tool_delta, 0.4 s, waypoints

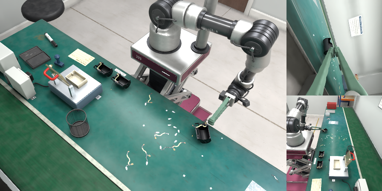R 314 931 615, -64 1 -77, -7 -100 4, 0. Camera 982, 2 78 63, 100 -2 0

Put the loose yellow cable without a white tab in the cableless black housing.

R499498501493500500501
